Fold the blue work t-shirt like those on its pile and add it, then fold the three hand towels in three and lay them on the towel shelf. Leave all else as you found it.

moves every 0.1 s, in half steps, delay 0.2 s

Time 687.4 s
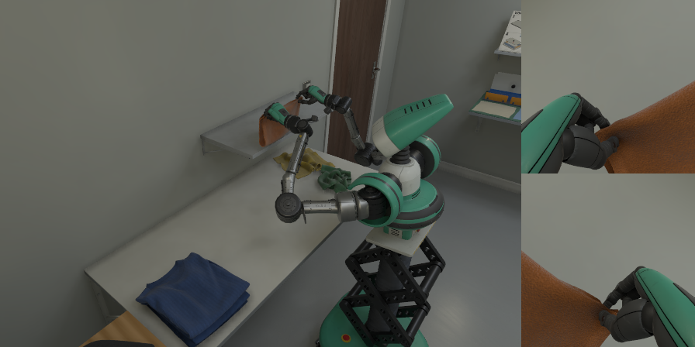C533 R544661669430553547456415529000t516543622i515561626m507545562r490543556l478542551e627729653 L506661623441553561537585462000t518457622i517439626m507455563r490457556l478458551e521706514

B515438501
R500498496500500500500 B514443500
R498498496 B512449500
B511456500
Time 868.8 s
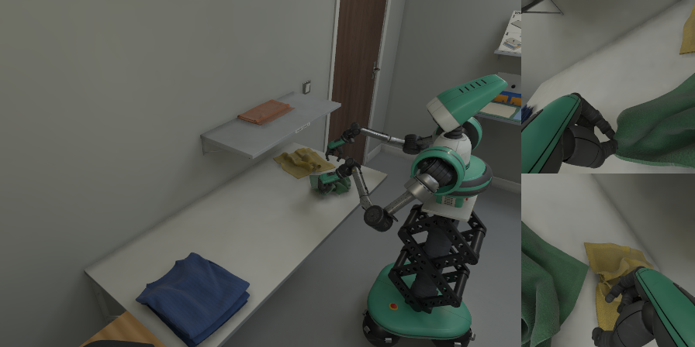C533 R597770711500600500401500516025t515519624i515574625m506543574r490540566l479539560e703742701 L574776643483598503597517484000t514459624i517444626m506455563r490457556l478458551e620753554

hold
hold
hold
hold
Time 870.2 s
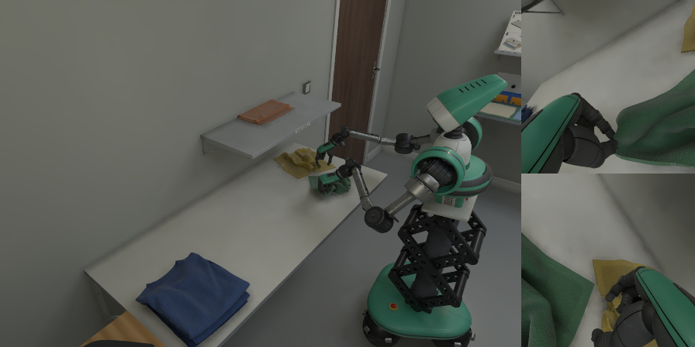C533 R582773706500600500400500507027t515518624i515576625m506543574r490540566l479539560e689736694 L574776642483598503597517483000t514459624i517444626m506455563r490457556l478458551e620753553

R461528485500492502500
R467532487500494500500
R471534487502496500500
R477532488502496500500
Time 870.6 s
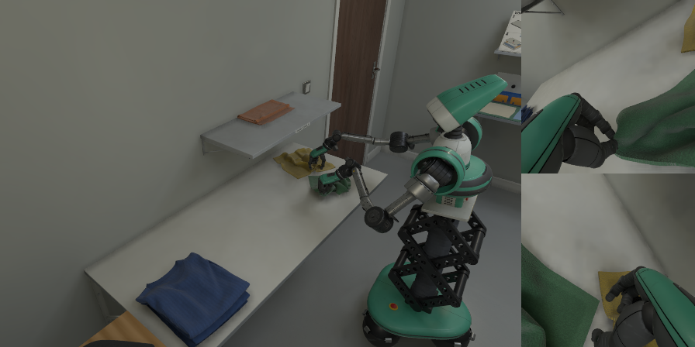C533 R572778703500600499400500501027t515518624i515576625m506543574r490540566l479539560e679730687 L574776642483598503597517483000t514459624i517444626m506455563r490457556l478458551e620753553

R485528491500496502500
R494516497
hold
hold
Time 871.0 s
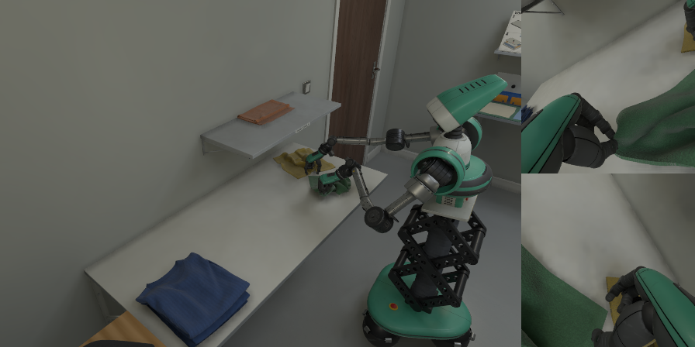C533 R567785701500600500400500498027t515518624i515576625m506543574r490540566l479539560e670722679 L574776642483598503597517483000t514459624i517444626m506455563r490457556l478458551e620753553

hold
R500504500500502500500
R500508500500504500500
R500512500500506500500
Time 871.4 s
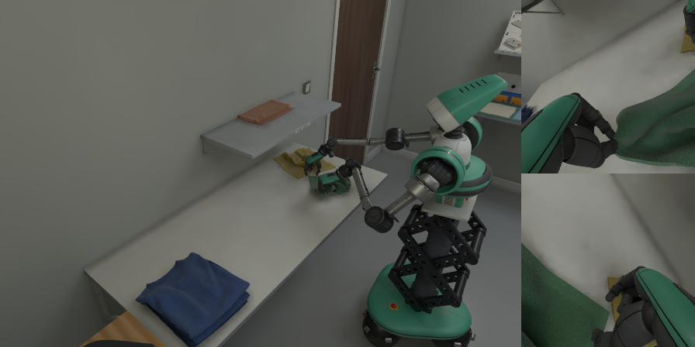C533 R567786701500600500400500498027t515518624i515576625m506543574r490540566l479539560e670721678 L574776642483599503597517483000t514459624i517444626m506455563r490457556l478458551e620753553

R500514500500506500500
R500514498502506500500
R502514498502506500500
R502512498500506500500e497500494
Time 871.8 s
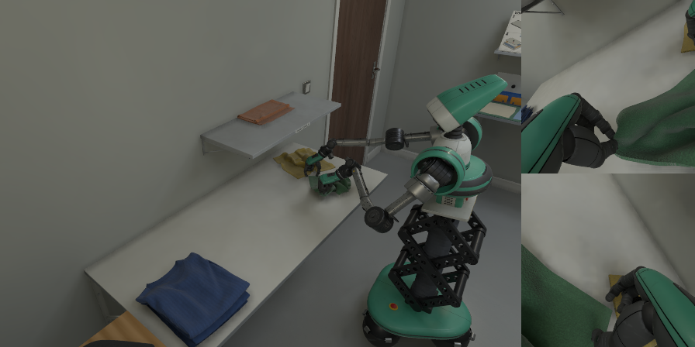C533 R567788701500600500400500502027t515518624i515576625m506543574r490540566l479539560e669721677 L574776642483599503597517483000t514459624i517444626m506455563r490457556l478458551e620753553

R502510500500506500500e493492493
R502510500e495496494
hold
Rt502499501
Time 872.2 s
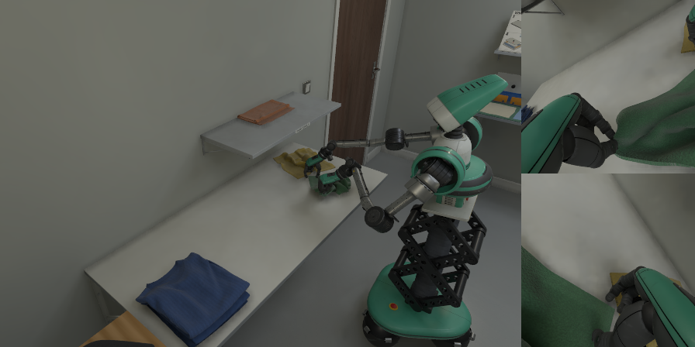C533 R567790701500600500400500506027t514518624i515576625m506543574r490540566l479539560e668720675 L574776642483598503597517483000t514459624i517444626m506455563r490457556l478458551e620753553

hold
Rt502502501i500497500
R502508502t501505500i500495500e507512507
R502510502t501505500i500495500e511520515
R502510502t501505500i500495500e514522517
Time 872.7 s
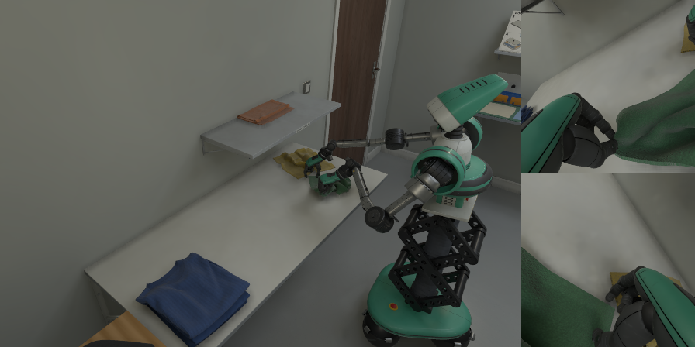C533 R567790701500600501400500507026t514518624i515576625m506543574r490540566l479539560e668720675 L574776642483598503597517483000t514459624i517444626m506455563r490457556l478458551e620753553

R504510502t501505500i500495500e514518517
Rt501506500i500495500e514516517
R504510500i500495500
R504510500t500506500i500495500
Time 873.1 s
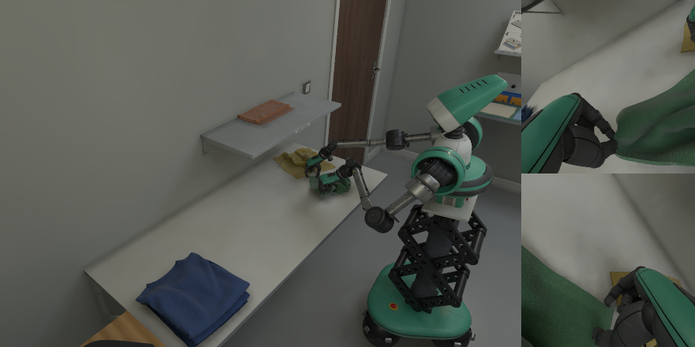C533 R568790701500600500400500507021t514520625i515570626m506543574r490540566l479539560e670723678 L574776642483598503597517483000t514459624i517444626m506455563r490457556l478458551e620753553

R504510502t501501500i500494500
R504510502i500494500
Ri501494500
R504510502i501494500
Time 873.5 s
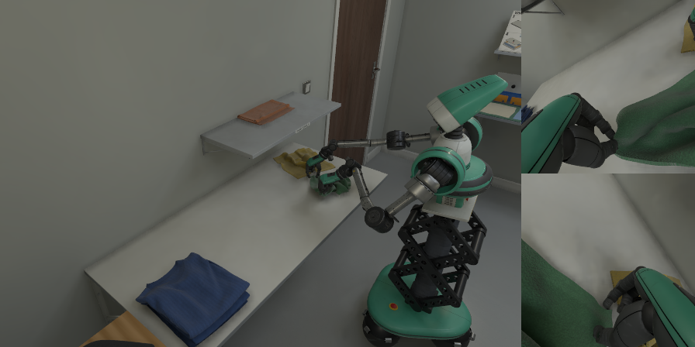C533 R568790700500600500400500506015t514523625i515563626m506543574r490540566l479539560e673725681 L574776641483598503597517483000t514459624i517444626m506455563r490457556l478458551e620753553

R506510499i501494500
Ri500494500
R506510501i500493499
R506510501t501498500i501493498
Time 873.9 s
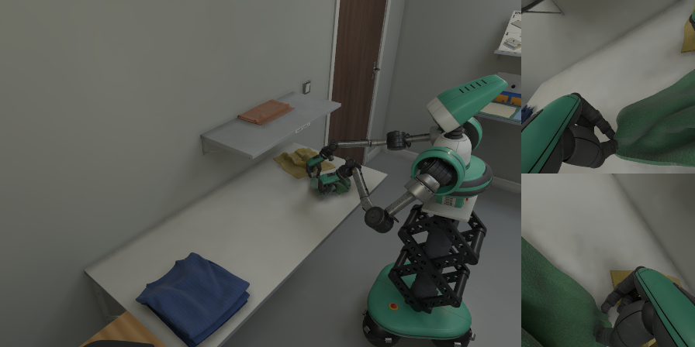C533 R569790700500600500400500506011t514524624i516557626m506543574r490540566l479539560e674726682 L574776641483598503597517483000t514459624i517444626m506455563r490457556l478458551e620753553

R506510501t501501500i501497499
R506510501t501510498i502490496m500500499r500500498l500500499
Rt502519495i503483492m500500497r500500497l501500497
Rt503524492i504477488
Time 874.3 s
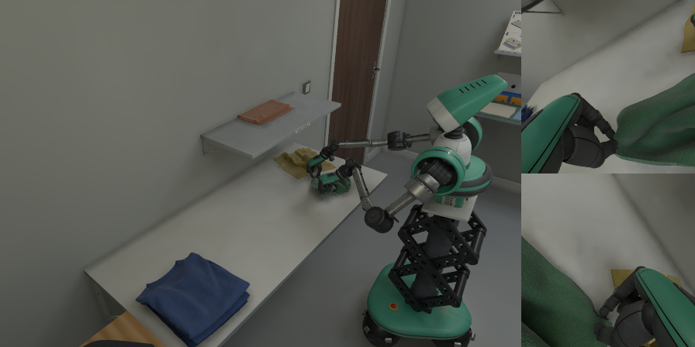C533 R570790700500600500400500506005t515527624i517550625m506543574r490540566l479539560e675727684 L574776642483598503597517483000t514459624i517444626m506455563r490457556l478458551e620753553

Rm500500497r500500497l501500497
Rt502523492m500500497r500500497l501500497
Ri504479489m500500497
Rt502523492m500500497r500500497l500500498
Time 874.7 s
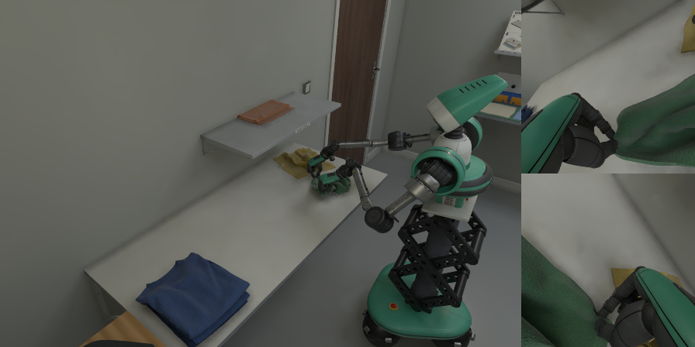C533 R570790701500600500400500506000t515530623i518546624m506543570r490540563l479539556e675728684 L574776642483598503597517483000t514459624i517444626m506455563r490457556l478458551e620753553

Rt502524492i504478488m500500497l500500498
Rt503526491i505477487m500500497r500501497l500500498
Rt503527491m500500497l500501498
R502508502r500501498 L498500500
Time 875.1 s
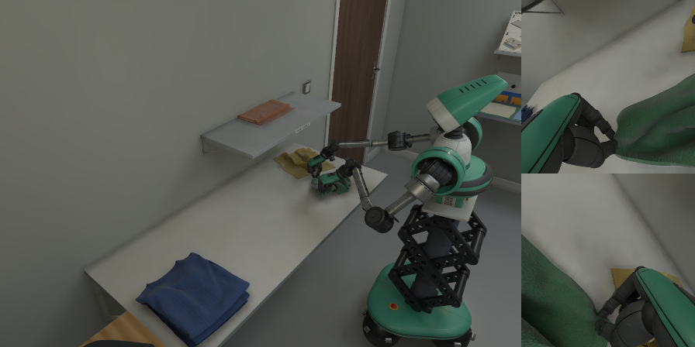C533 R570790700500600500400500506000t515530623i518545624m506544566r490540559l479539554e675728684 L574776642483598503597517483000t514459624i517444626m506455563r490457556l478458551e620753553

R506500501500502502500m500501498r500501498l500501499 L498494500500502502500
R512490501500502504500l500501499e533514537 L498488498500504502500
R518478502501502506500m500501499r500501499e542516546 L500482496500506502500
R522468502501502508500r499502499l500501499e544514544 L501478494502508504500
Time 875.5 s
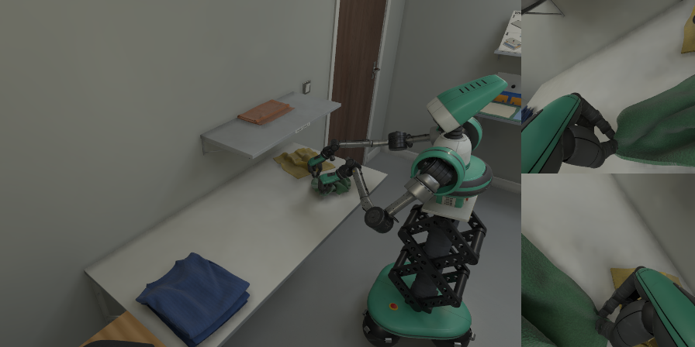C533 R571789700499600500400499507000t515531624i517546624m506544564r490541557l478540552e676729685 L574775641482598503597518482000t514459624i517444626m506455563r490457556l478458551e620753553

R524462500501502510500e546512540 L501476494502508504500
R524460498501502510500e544508538 L501474494500510504500
R526458498501502510500 L499474494500510504500
R528458498501502508500 L499474494502510504500
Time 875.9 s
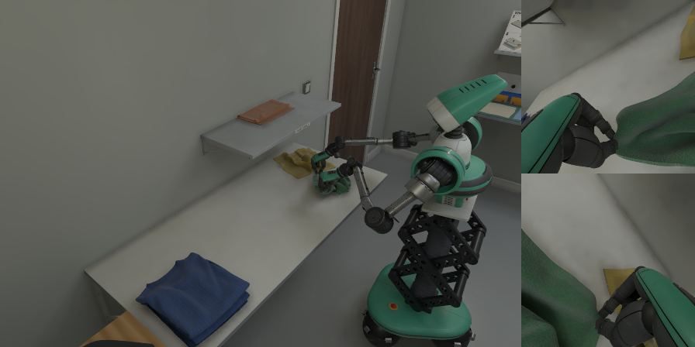C533 R575783701493600501401493508000t515531624i517546624m506545563r490543556l478542551e686732695 L574771641480598505595520477000t515459624i517444626m506455563r490457556l478458551e619752550

R528454500501502510500 L499472494502510504500
R528454500501502510500 L501470494502510504500
R528454498499502510500 L500470496500510504500
R528452498501502510500 L500470496500512504500
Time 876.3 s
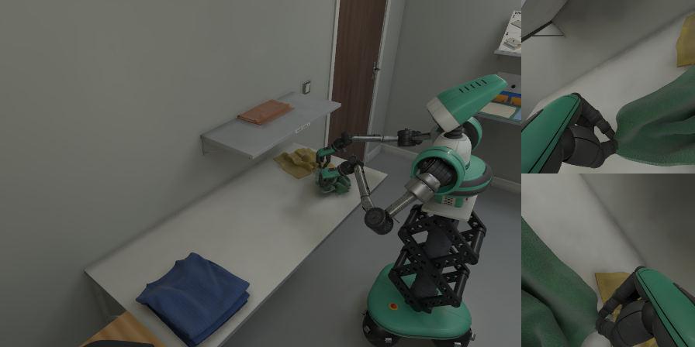C533 R580774700486599502402486510000t515532624i517546624m506545563r490543556l478542551e695733702 L574765639478597508593523471000t515459624i517444626m506455563r490457556l478458551e618750547

R528454496501502510500 L500472496502512504500
R526456496501502510500 L500472496503510506500
R526458496501502510500 L500474496502510504500
R524458498501502508500 L500474498502508504500
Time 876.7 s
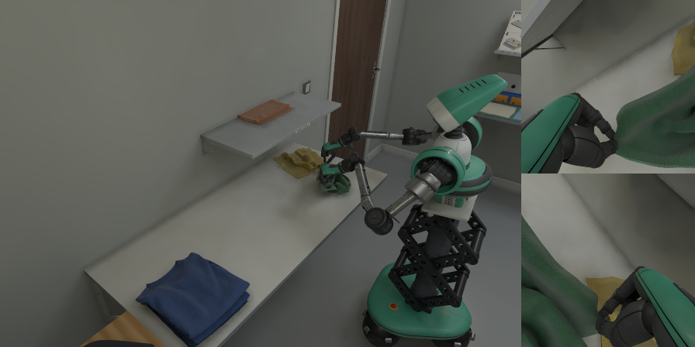C533 R586764699479598503403478511000t515532624i517546624m506545563r490543556l478542551e703733707 L574759639476596511589527464000t515459624i517444626m506455563r490457556l478458551e617748544

R522462496501502508500 L502478498500508504500
R520466496501502508500 L500478498500508504500
R518472496501500506500 L500480498502508502500
R514474497500500504500 L500484500502506502500
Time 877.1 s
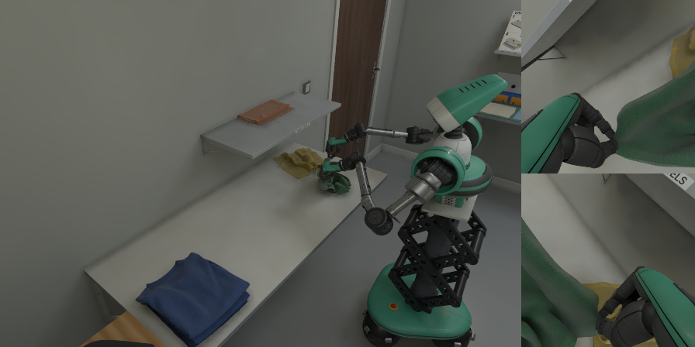C533 R591755698472596504405471513000t515532624i517546624m506545563r490543556l478542551e710733710 L574754638473595513586530458000t515459624i517444626m506455563r490457556l478458551e616745541

R508486497 L500492500
R502494500500500502500 L500496500
R500500500
hold
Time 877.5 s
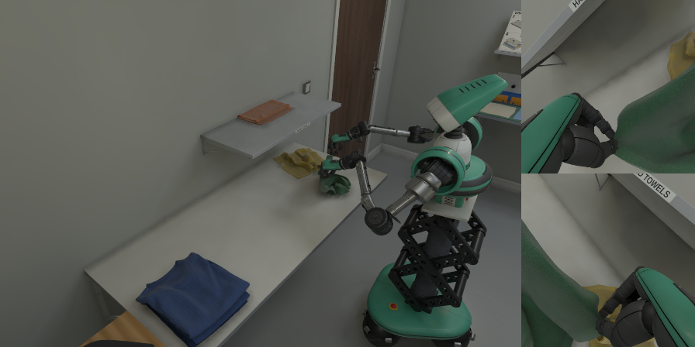C533 R593752698469595505406469513000t515532624i517546624m506545563r490543556l478542551e712733711 L574752638473595515584531456000t515459624i517444626m506455563r490457556l478458551e615745541

hold
hold
hold
hold
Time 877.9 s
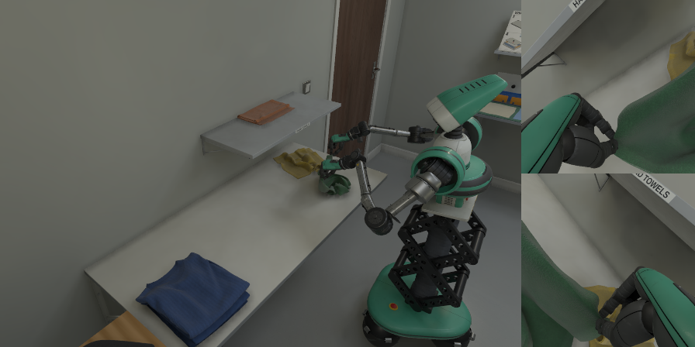C533 R593752698469595504406469513000t515532624i517546624m506545563r490543556l478542551e712733711 L574752638473595515584531456000t515459624i517444626m506455563r490457556l478458551e615745541

hold
hold
R504486500500502502500 L502488500500502502500
R508474501 L502476502502504504500
R510464503500502504500e509486511 L502464504502504504500
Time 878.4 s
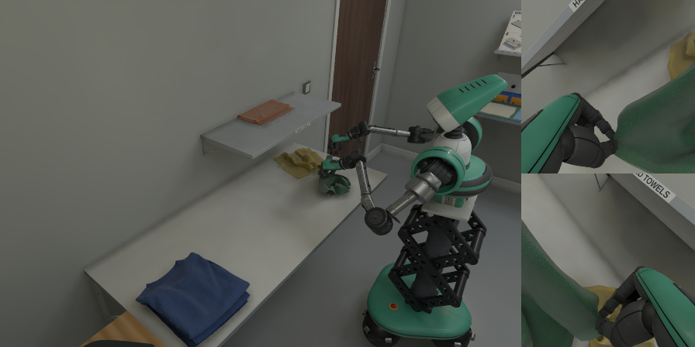C533 R593752698469595504406469513000t515532624i517546624m506545563r490543556l478542551e712733711 L574752638473595515584531456000t515459624i517444626m506455563r490457556l478458551e615745541

R512460503501504506500 L504460504502504504500e488486503
R512456503503504506500 L504456504504506504500
R514452503503504506500 L505450506505506506500
R516446503503504508500 L505448506505506506500
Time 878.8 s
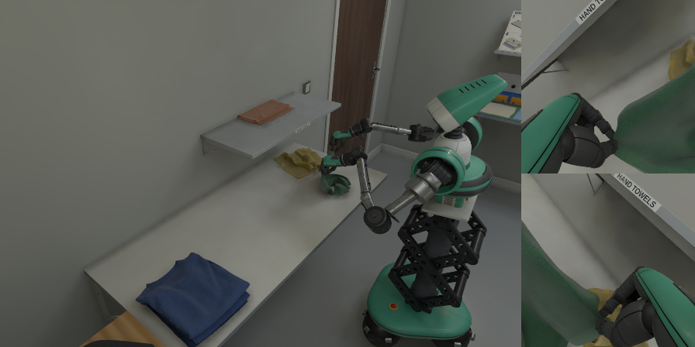C533 R595745698466594505407466514000t515532624i517546624m506545563r490543556l478542551e714731713 L574745639471594517582534454000t515459624i517444626m506455563r490457556l478458551e614743541

R518442504501504508500 L505442506505506506500
R518438504501504508500 L505440508505508508500
R518436504503504508500 L505436508507508507500
R518434502503506508500 L507434507507508507500
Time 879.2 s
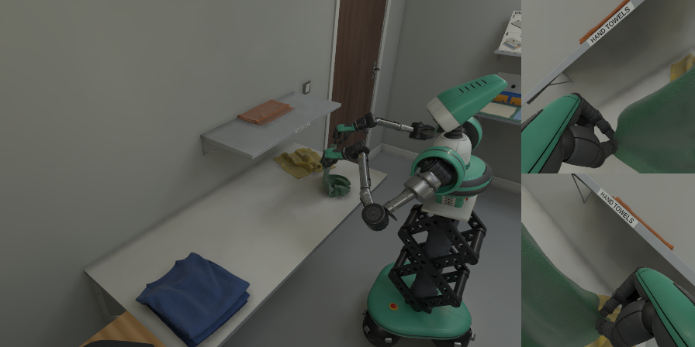C533 R598735699462592508409461516000t515532624i517546624m506545563r490543556l478542551e716728714 L575735640468592521579538452000t515459624i517444626m506455563r490457556l478458551e611740543

R520432502503506508500 L507430505507508507500
R520428504503506510500t503526491 L505430508507510507500
R520430504503506510500 L505430510507510507500
R520428502503506510500e505474510 L505428510507508507500e481472518
